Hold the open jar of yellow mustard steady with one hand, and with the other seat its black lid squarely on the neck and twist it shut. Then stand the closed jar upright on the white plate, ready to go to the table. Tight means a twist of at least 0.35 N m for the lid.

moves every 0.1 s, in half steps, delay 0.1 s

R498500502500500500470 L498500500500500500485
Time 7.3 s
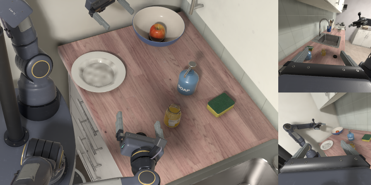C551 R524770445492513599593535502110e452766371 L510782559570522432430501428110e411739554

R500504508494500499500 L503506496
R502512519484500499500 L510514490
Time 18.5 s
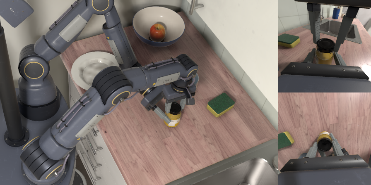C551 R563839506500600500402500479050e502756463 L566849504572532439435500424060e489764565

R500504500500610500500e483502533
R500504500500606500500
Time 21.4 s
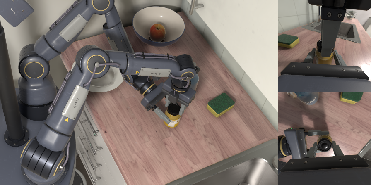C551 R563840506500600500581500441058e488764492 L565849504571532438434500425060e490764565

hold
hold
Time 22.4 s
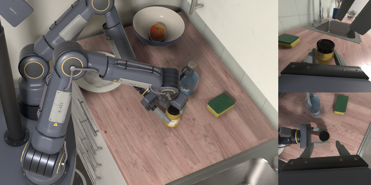C551 R558823498523590536581503441076e473745475 L565849504572532439435500424060e490763565

R465472448554500466500
R474482464538502475500
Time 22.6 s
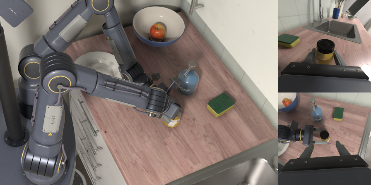C551 R553819491537573558581505442076e465735444 L565849504572532439435500424060e489763565

R488490479521502486500
R495494495
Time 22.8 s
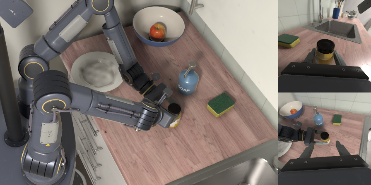C551 R552818488542565564581505442076e465735434 L565849504572533439435500424060e489763565

hold
hold
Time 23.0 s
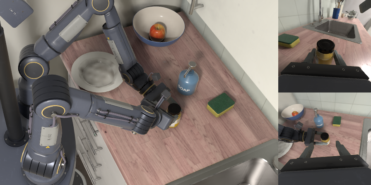C551 R552817488542564564581505442076e465735434 L565849504572532439435500424060e490763565

hold
R498500500500500498500 Le502496492
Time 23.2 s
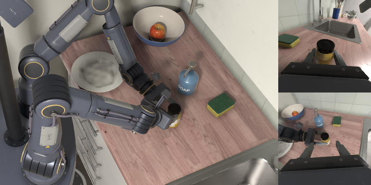C551 R552817488542565564581505442076e465735434 L565849504572532439435500424060e490763565

Le503490474
Le504484456
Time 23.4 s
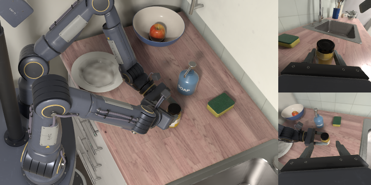C551 R552818488542564564581505442076e465735433 L565849504572532439435500424060e490763563

R496498499 Le504484448
Le504486446
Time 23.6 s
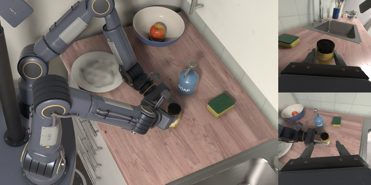C551 R551818488542564564581505442076e465735433 L565849504572532439435500424060e490761557

Le504488450
hold
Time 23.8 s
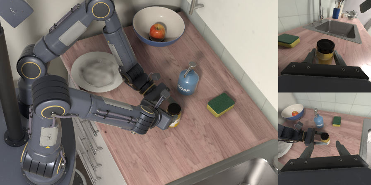C551 R551818488542564564581505442076e464735433 L565849504572532439435500424060e491759552

hold
hold
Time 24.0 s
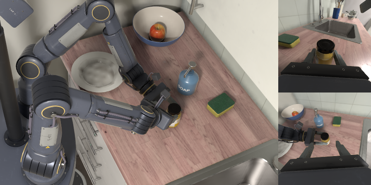C551 R551818488542564564581505442076e464735433 L565849504572533439435500424060e491759551

L491484506500498500500
L481470515500496500500
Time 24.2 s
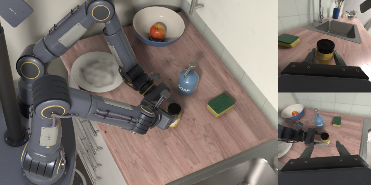C551 R552818488542564564581505442076e464735433 L565848504572533439436500423060e490758551

L457456530500494498500
L436458549500492500500
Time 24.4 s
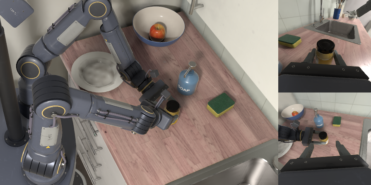C551 R552818488542564564581505442076e464735433 L561844507573533441437500422060e485754553

L419464562500490500500
R498498500 L414474565500490498500
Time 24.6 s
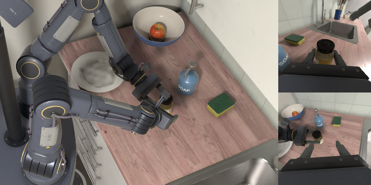C551 R551818488542564564581505442076e464735433 L553840514576533444440500420060e477750557

L412482566498490498500
L409486568498490500500
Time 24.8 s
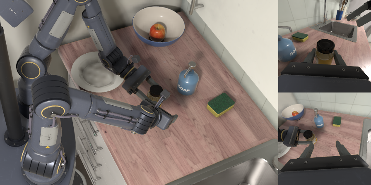C551 R551817488542564564581505442076e465735433 L543838521578533447443500417060e469747560

L409488568500490500500
L407492569500490500500
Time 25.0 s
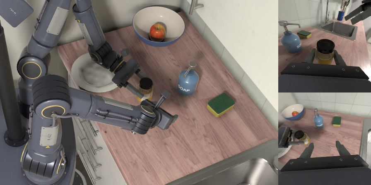C551 R551818488542564564581505442076e465735433 L534837528580533450447500415060e461744564

L409494570500490500500
L411498570500490500500
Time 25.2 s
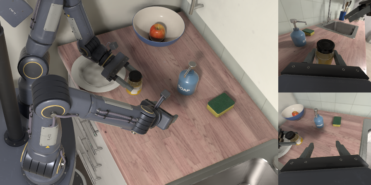C551 R551817488542564564581505442076e465735433 L524837536582533453450500413060e453743567

L409500570500488500500
L407502568500488498500
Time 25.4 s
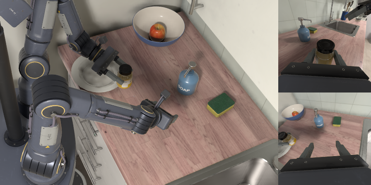C551 R551817488542564564581505442076e465735433 L514837543584533456454500411060e446742569

L410506566500490498500
L417510561500492500500
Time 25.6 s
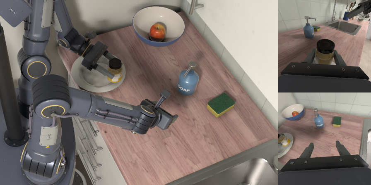C551 R551817488542564564581505442076e465735433 L505838550586533460457500409060e441742570

L436512549500492500500
L450514537500494500500
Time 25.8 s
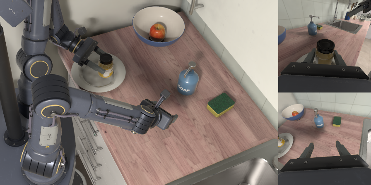C551 R551817488542564564581505442076e465735434 L497839556587533463460500408060e440742571

L471512521
L488508510500498500500
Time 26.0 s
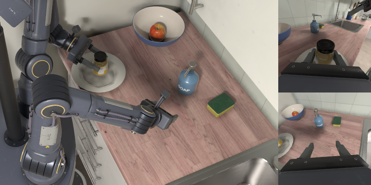C551 R551817488542564564581505442076e465735434 L494840559587533463461500408060e441743574

hold
L496500499
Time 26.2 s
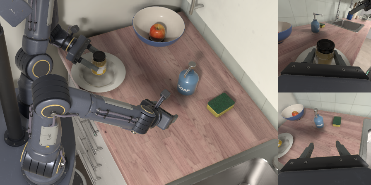C551 R551818488542564564581505442076e465735433 L494841559587533464462500407060e442744574

hold
hold
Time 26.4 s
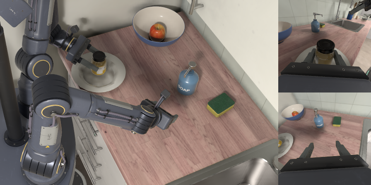C551 R551817488542564564581505442076e465735433 L494841559587533464462500407060e443744574

L500508498
L501518496e545520521
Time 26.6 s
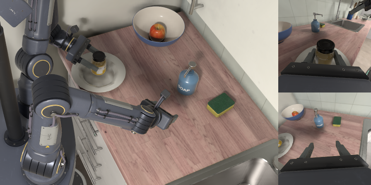C551 R551817488542564564581505442076e465735433 L494842559587533464462500407060e444745575

L501524496
L501524496
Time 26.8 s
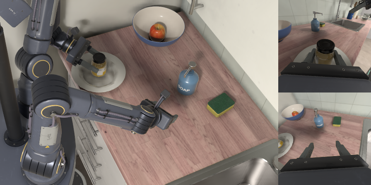C551 R551818488542564564581505442076e465735433 L494845559587533464462500408060e450748578

L498518498
L498508500
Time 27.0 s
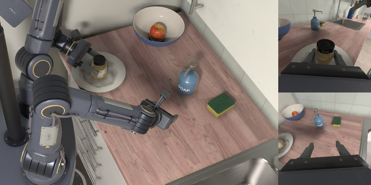C551 R552818488542564564581505442076e465735433 L494847558587533464462500407060e454751581

hold
hold
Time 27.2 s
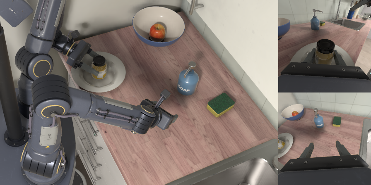C551 R551817488542564564581505442076e465735433 L494847559588532464462500408060e454751582

hold
L498502498500500500531
hold
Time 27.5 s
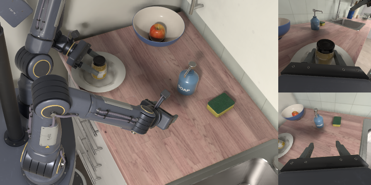C551 R551817488542564564581505442076e465735433 L494847559588532464462500408060e454751582

hold
hold
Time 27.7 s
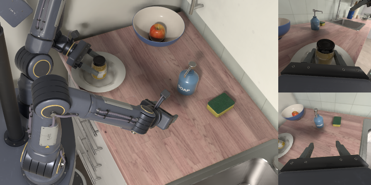C551 R551817488542564564581505442076e465735433 L494847559588532464462500407068e455751582

hold
hold
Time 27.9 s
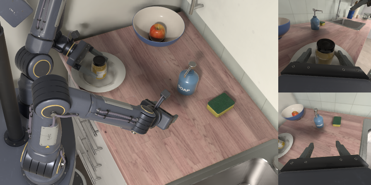C551 R551818488542564564581505442076e465735433 L494848558588532464462500407091e455751582

L498494500
L496482501502500502500
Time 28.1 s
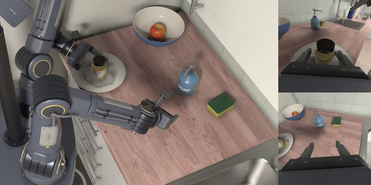C551 R551818488542564564581505442076e465735433 L494848558587532464462500407091e454751582

L491466502503500505500
L488450500505502507500
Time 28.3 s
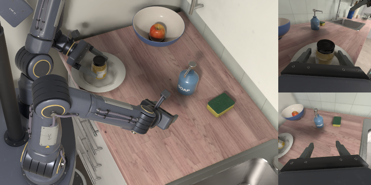C551 R552818488542564564581505442076e465735433 L494846559587533464462500408091e452749580

L488442500502502509500
L487436504502500511500
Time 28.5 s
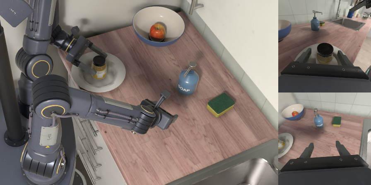C551 R551818488542564564581505442076e465735433 L493841559586536464461500408091e440743572

L487432506504500511500e310500398
L486426508506498509500e339518397
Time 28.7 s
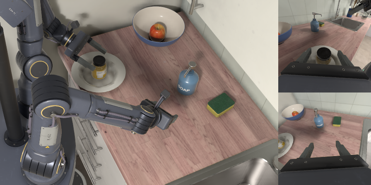C551 R551818488542564564581505442076e465735433 L492835559585539464461499408091e421739562

L486436508504498509500e392522414
L489450504503500507500
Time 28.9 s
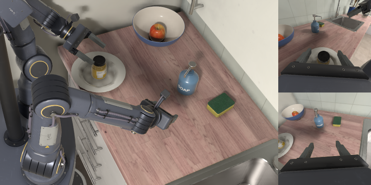C551 R551817488542564564581505442076e465735434 L490825560583544466462500408091e398742546

L496470501501500504500
L498484500
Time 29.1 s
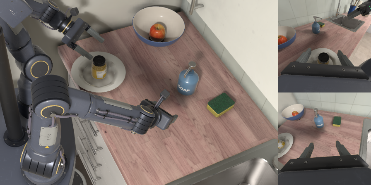C551 R551817488542564564581505442076e465735433 L489822560582546466461500408091e396743543

hold
L498498500500500500500
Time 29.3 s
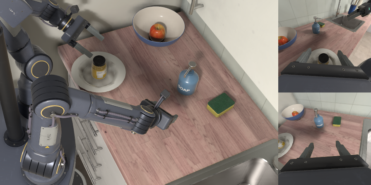C551 R551817488542564564581505442076e465735433 L489820561582547466462500408091e394744541

hold
hold
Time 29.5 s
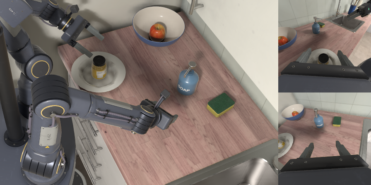C551 R551817488542564564581505442076e465735433 L489820561582547466462500408091e394744541

hold
hold
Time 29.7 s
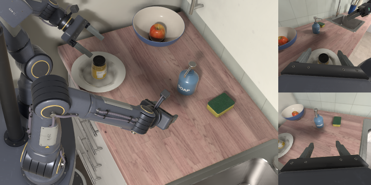C551 R551817488542564564581505442076e465735433 L489820561582547466462500408091e394744541

hold
hold
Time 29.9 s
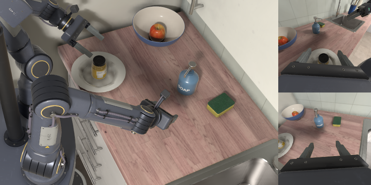C551 R551817488542564564581505442076e465735433 L489820561582547466462500408091e394744541

hold
hold
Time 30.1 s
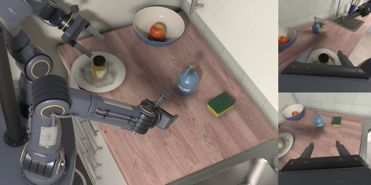C551 R551817488542564564581505442076e465735433 L489820561582547466462500408091e394744541

done
